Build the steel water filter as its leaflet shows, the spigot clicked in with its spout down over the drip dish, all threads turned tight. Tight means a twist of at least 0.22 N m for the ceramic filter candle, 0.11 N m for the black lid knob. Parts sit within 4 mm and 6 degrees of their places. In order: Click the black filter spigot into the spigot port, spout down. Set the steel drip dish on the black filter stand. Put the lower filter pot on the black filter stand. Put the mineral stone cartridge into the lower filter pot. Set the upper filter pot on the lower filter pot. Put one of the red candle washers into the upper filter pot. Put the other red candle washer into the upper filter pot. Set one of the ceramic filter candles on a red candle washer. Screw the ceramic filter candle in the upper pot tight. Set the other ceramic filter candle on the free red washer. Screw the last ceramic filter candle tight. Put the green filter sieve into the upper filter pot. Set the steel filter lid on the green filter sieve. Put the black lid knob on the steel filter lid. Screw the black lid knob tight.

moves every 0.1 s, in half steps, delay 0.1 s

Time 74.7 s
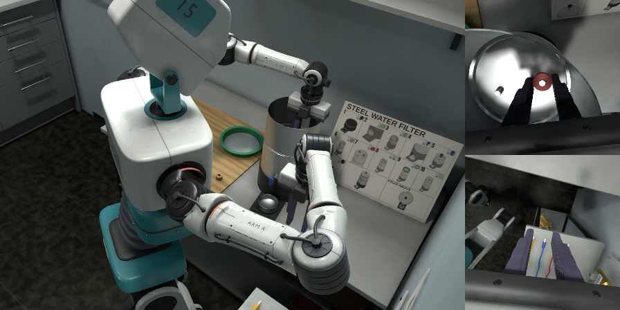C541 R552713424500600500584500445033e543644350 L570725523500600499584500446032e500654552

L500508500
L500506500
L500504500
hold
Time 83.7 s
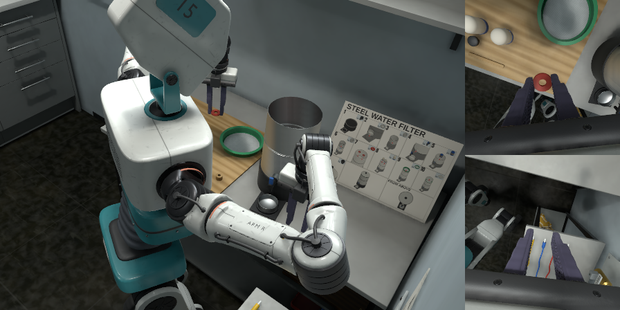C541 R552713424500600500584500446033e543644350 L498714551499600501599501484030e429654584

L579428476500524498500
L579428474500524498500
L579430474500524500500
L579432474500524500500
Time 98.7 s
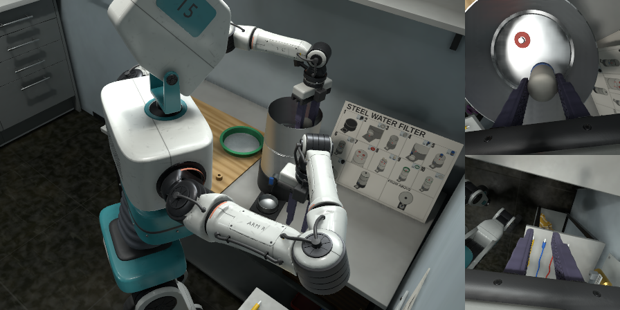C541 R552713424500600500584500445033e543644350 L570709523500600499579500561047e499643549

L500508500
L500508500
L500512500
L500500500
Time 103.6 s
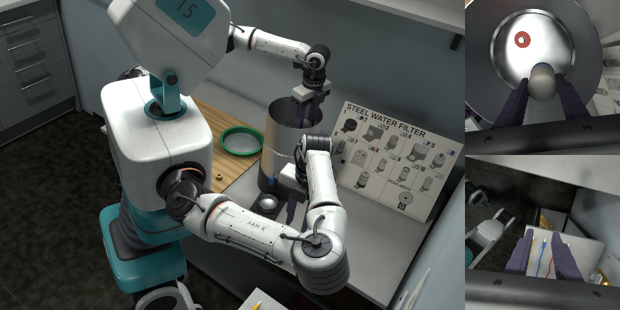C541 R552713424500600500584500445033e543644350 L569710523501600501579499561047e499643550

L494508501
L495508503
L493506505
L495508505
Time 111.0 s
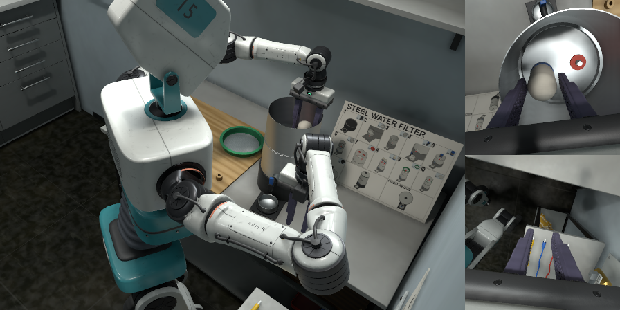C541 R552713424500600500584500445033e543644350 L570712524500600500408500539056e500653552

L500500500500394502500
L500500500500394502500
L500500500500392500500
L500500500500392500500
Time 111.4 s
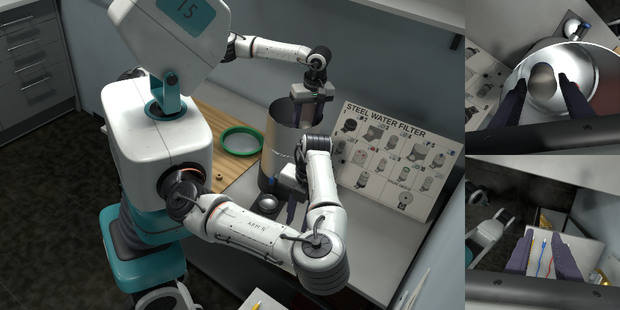C541 R552713424500600500584500445033e543644350 L570712524500600499405500469056e501652551

L500500500500394500500
L500500500500394500500
L500500500500394500500
L500500500500394500500
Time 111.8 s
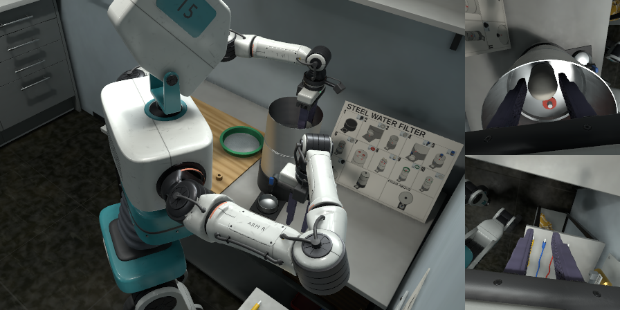C541 R552713424500600500584500446033e543644350 L570712524500600499459500409056e500651551

L500500500500392500500
L500500500500392500500e498486498
L500500500500394502500
L500500498500394502500
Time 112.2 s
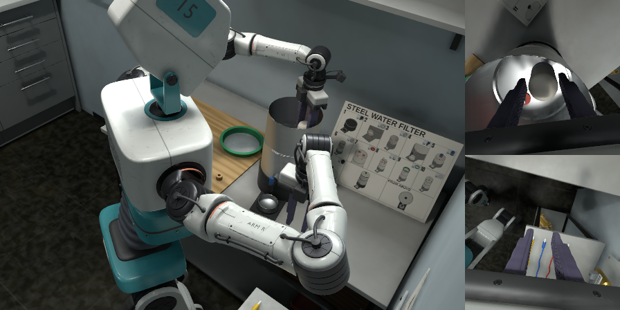C541 R552713424500600500584500446033e543644350 L570712524500600500539500408056e500649551

L500500500500394500500
L500500502500394500500
L500500502500392500500
L500500500500392500500
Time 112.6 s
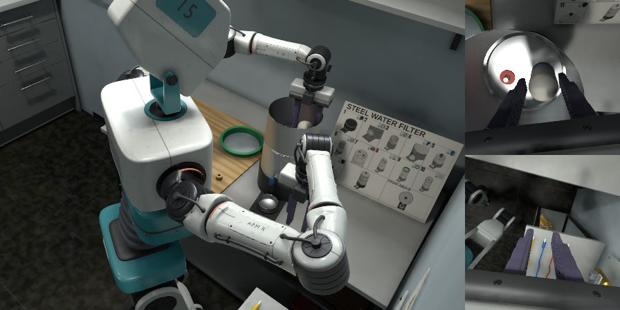C541 R552713424500600500584500446033e543644350 L570712524500600499594500465056e500647551

L500500498500394502500
L500500500500394502500
L500500500500394500500
L500500500500400500500
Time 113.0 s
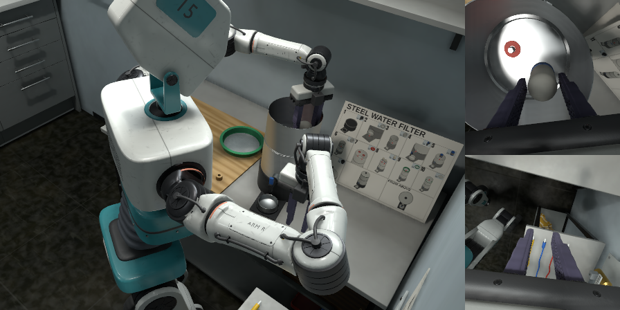C541 R552713424500600500584500445033e543644350 L570712524500600499589500545056e500646550

L500500500500438500500
hold
hold
hold
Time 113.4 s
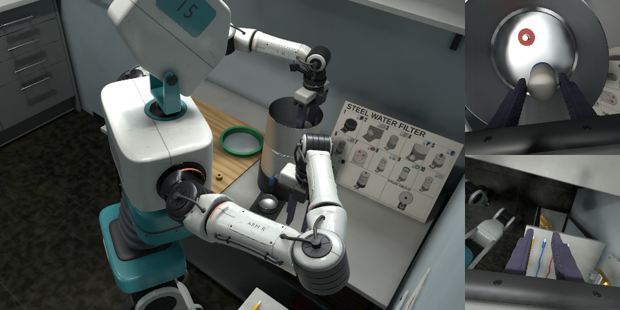C541 R552713424500600500584500445033e543644350 L570712524500600500566500575056e499645550

hold
hold
hold
L502500500
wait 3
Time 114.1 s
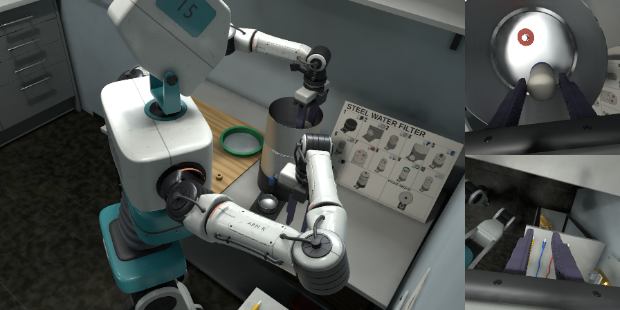C541 R552713424500600500584500445033e543644350 L570712524500600500566500575056e499645550

L500500500500500500460
L500500500500500500460
L500500500500500500460
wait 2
L500500502500498500490
L500500502500498500490
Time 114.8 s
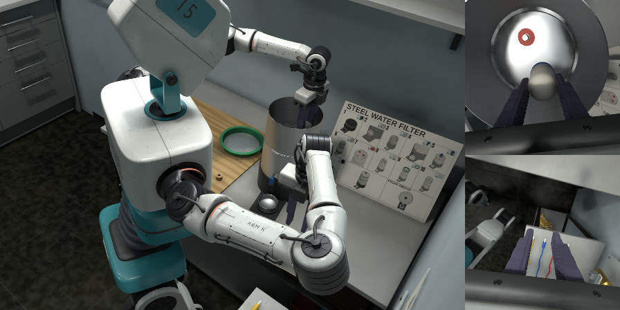C541 R552713424500600500584500445033e543644350 L570712524500600499566500575045e499645550

L500500502500500500490
hold
L502504500
L502504500500524500500
L500504502500568500500
L500504502500598500500
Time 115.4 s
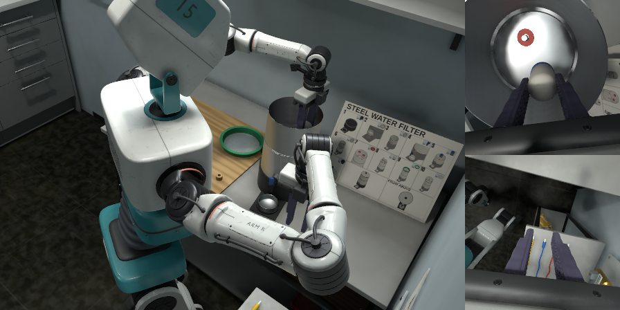C541 R552713424500600500584500446033e543644350 L570712524500600499571500570045e499645550

L500504500500608500500
L500504500500608500500
L500504500500608500500e500504502
L500504502500608498500
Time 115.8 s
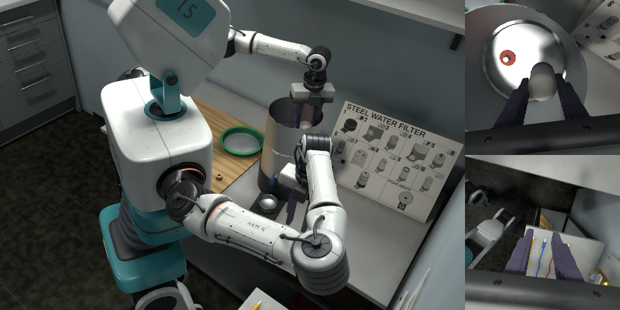C541 R552713424500600500584500446033e543644350 L570712524500600499600500500045e500647550

L500504500500608498500
L500504500500608498500
L500504500500608498500
L500504500498608500500
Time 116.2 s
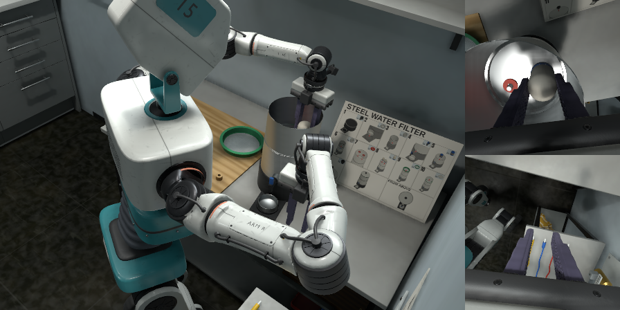C541 R552713424500600500584500446033e543644350 L570712524500600500568500426045e500648550

L500504500498608500500
L500504500498608500500
L500504500498608500500
L500504502498606500500
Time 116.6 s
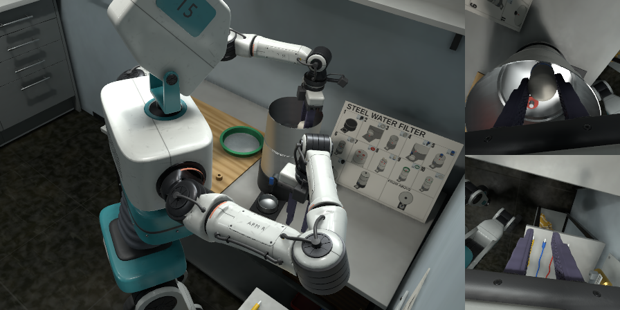C541 R552713424500600500584500446033e543644350 L570712524500600500492500400045e500650551

L500504502498606500500
L500504502498608500500
L500504500498608500500
L500504500498608500500
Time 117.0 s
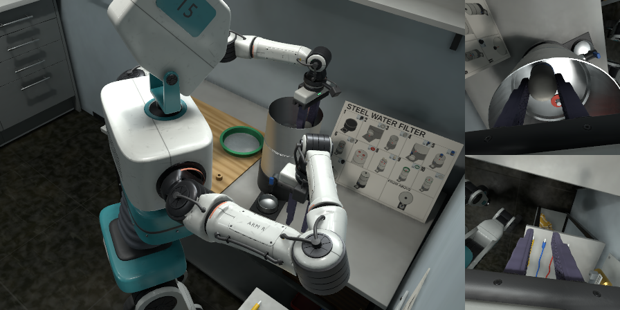C541 R552713424500600500584500445033e543644350 L570712524500600500422500438045e501652551

L500504502498608500500
L500504502500590500500
L502504502500562500500
L502504502500544500500
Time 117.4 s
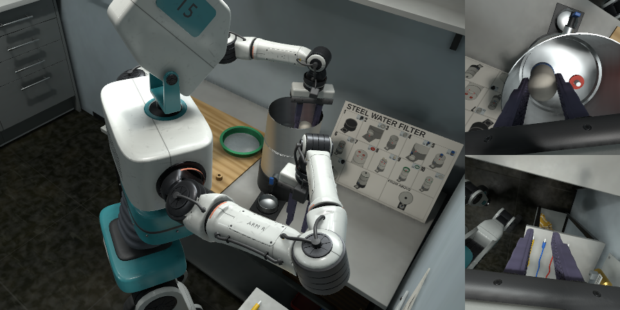C541 R552713424500600500584500445033e543644350 L570712524500600500400500510045e501653551

L502504502500536500500
L502504502500534500500
L500504502500536500500
L500504502500552500500
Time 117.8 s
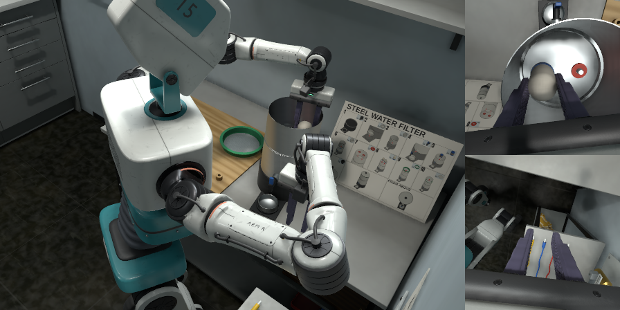C541 R552713424500600500584500445033e543644350 L570712524500600500408500539045e501654551

L502504500500582500500
L502504500500600500500
L502504502498606500500
L502504502498592500500e495496503
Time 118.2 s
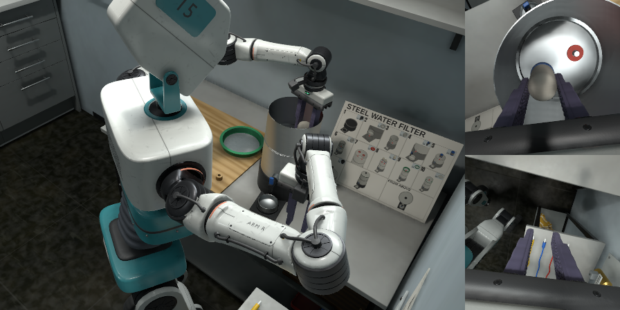C541 R552713424500600500584500446033e543644350 L570712524500600500443500583045e501654551

L502504500498562500500
L502504500498542500500
L502504500498536500500
L502504500498536500500
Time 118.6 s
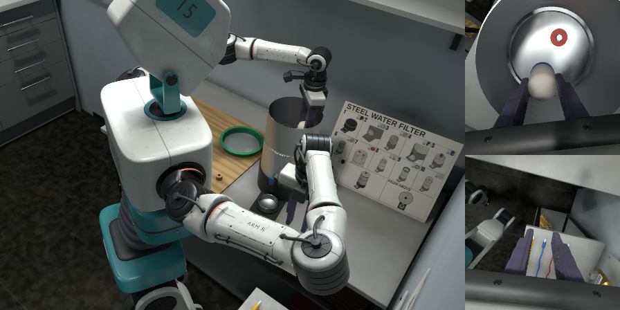C541 R552713424500600500584500446033e543644350 L570713524500600500496500600045e501654551

L502504500498536500500
L502504500498528500500
hold
hold
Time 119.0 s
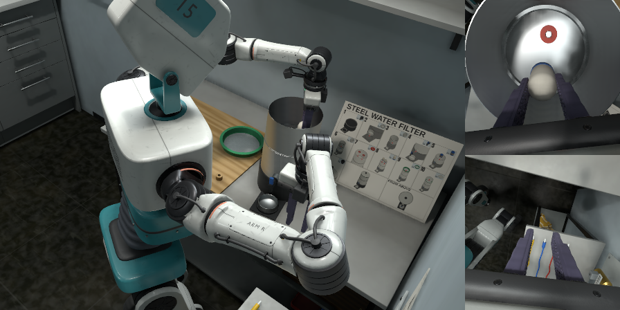C541 R552713424500600500584500445033e543644350 L570713524500600500519500598045e501654551

hold
L502502500498500500511
L502500500
hold
L500500500498492500500
L500500500498454500500
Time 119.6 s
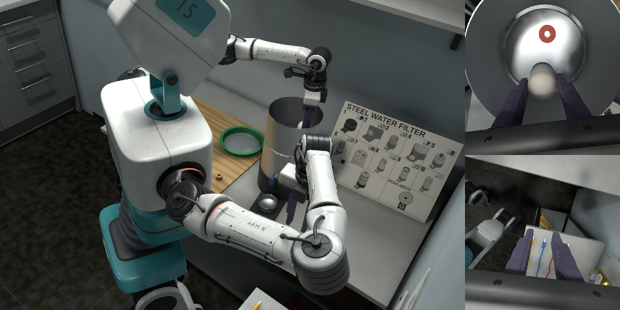C541 R552713424500600500584500446033e543644350 L570713524500600500519500598056e501654551

L500500500500414500500
L500500500500396500500
L500500498500394500500
L500500500500394500500
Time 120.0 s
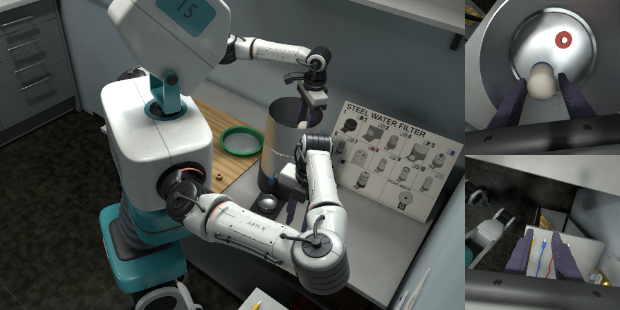C541 R552713424500600500584500445033e543644350 L570713524500600500465500594056e501654552

L500500500500394500500
L500500500498394502500
L500500500498392500500
L500500500500392500500
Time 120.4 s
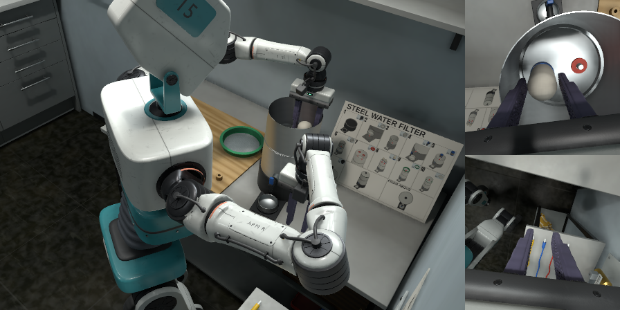C541 R552713424500600500584500445033e543644350 L570713524500600499404500529056e500653552

L500498500500394502500
L500500498500394502500
L500500500500394500500
L500500500500394500500
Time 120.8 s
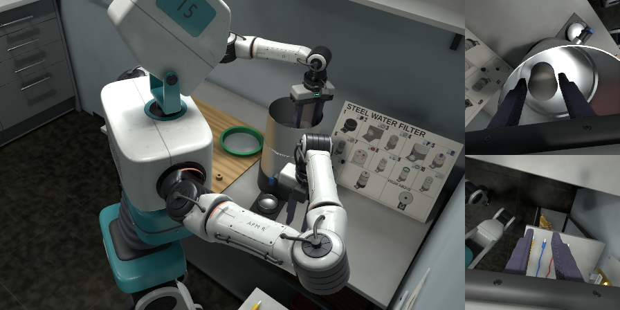C541 R552713424500600500584500445033e543644350 L570712524500600499409499458056e501652551

L500500500500392500500
L500500500500392500500e498488500
L500500500500394500500
L500500500500394500500
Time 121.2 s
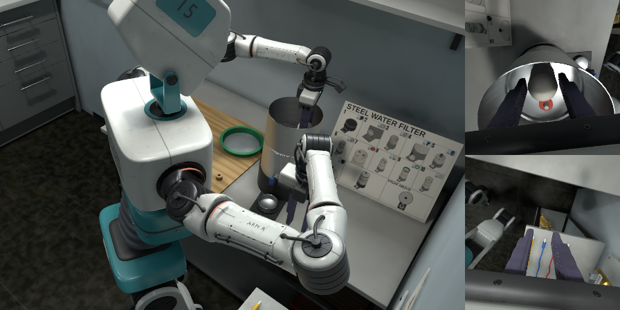C541 R552713424500600500584500445033e543644350 L570713524500600499469499405056e500651551

L500500500500394500500
L500500500500394502500
L500500500500394502500
L500500500500392500500
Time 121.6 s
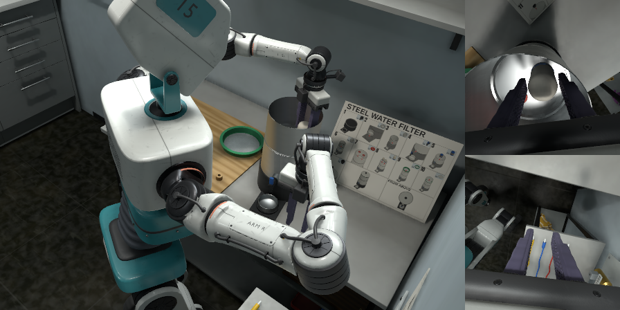C541 R552713424500600500584500446033e543644350 L570712524500600499548499412056e500649551

L500500500500392500500
L500500500500394500500
L500500500500394500500e501486496
L500500500500394502500
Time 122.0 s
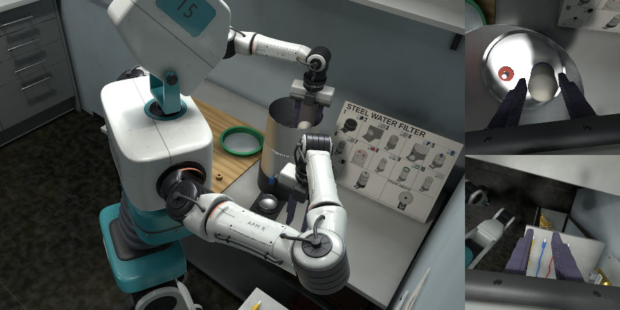C541 R552713424500600500584500446033e543644350 L570713524500600499597500476056e500648551

L500500500500394502500
L500500500500392500500
L500500500500400500500
L500500500500440500500
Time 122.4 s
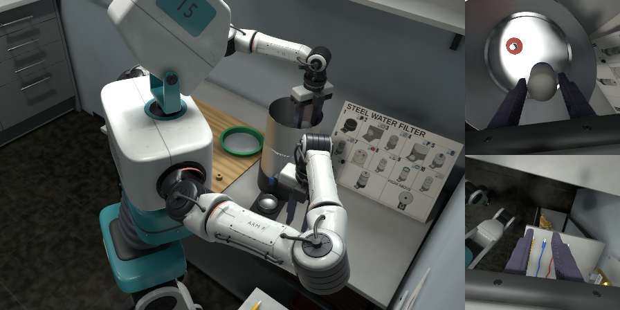C541 R552713424500600500584500445033e543644350 L570713524500600499583500555056e500645550

L500500500500480500500
hold
hold
L500500500500500502460
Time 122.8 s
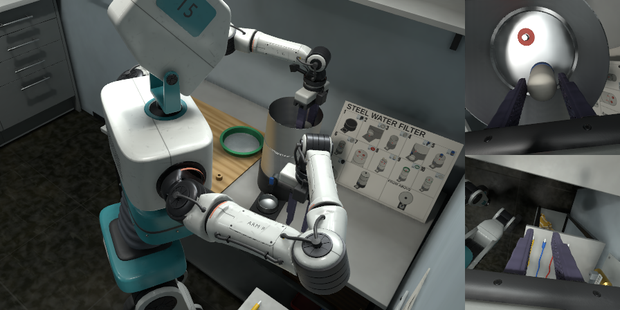C541 R552713424500600500584500446033e543644350 L570713524501600500565500576056e499645550

L500500500500500502460
L500500500500500500460
hold
L500500502500500500490
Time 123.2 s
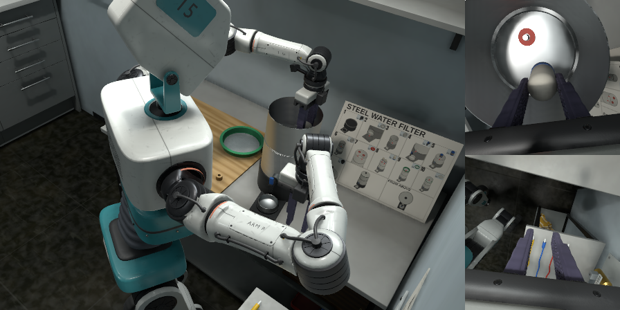C541 R552713424500600500584500445033e543644350 L570712524500600499565501576047e500645550

L500500500500500498490
L500500500500500498490
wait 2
L500502500
L500504500500508500500
L500504500500546498500
L500504500500586498500
